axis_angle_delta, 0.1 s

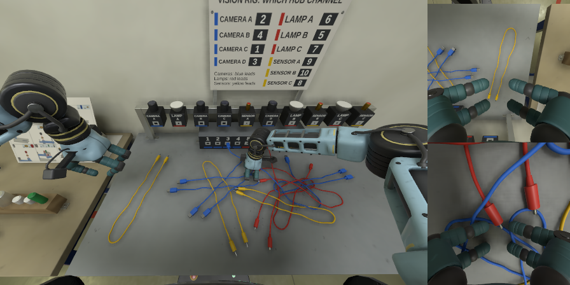R 486 -163 -5, 0 0 -100, -99 13 0, 25, tips 19 -20 109, 19 20 109, -19 20 109, -19 -21 109. L 345 288 236, -1 0 -100, 0 100 0, 25, tips 19 21 109, 19 -21 109, -19 -21 109, -19 21 109. Base. Head 0 47. Camera 133 2 575, 68 0 -73, 0 -100 0

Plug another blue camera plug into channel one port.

right position: -0.3 -3.2 -0.2; rotation: -0.47 0.83 -0.30 0.1; gripper: 2.6; thumb: 0.0 0.0 0.0; index: 0.0 0.1 0.1; middle: 0.0 0.1 0.0; ring: 0.0 0.0 0.1
left position: 0.0 0.0 0.0; gripper: 2.6; thumb: 0.0 0.0 0.0; index: 0.0 0.0 0.0; middle: 0.0 0.0 0.0; ring: 0.0 0.0 -0.1
